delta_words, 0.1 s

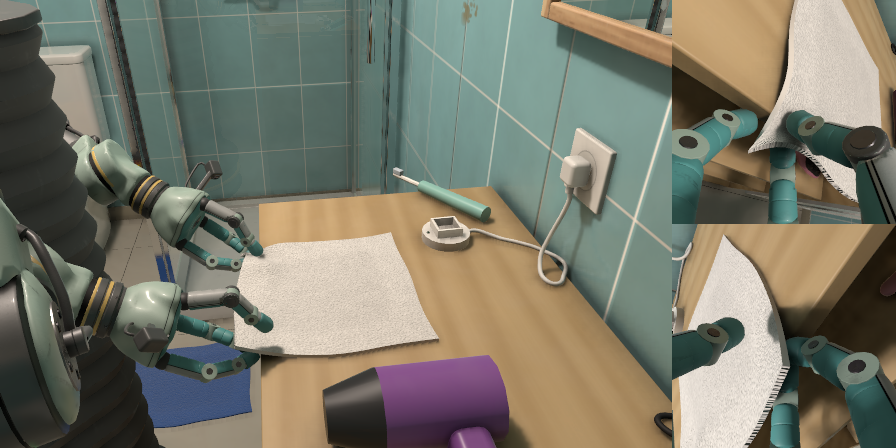R -110 441 465, 87 48 12, -47 88 -7, 20, tips 0 -37 146, 6 4 147, -8 6 148. L -136 443 663, 86 47 -22, 46 -88 -12, 16, tips 0 11 148, 17 -20 151, -8 -6 149. Camera 1288, -1 51 86, 100 2 0

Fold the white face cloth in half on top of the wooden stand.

R right 3 up 5 near 1 tipaway 0 close 16t500501500i496497499m506495498 L up 7 near 2 tipaway 0 close 15t500497499i489517495m503503498
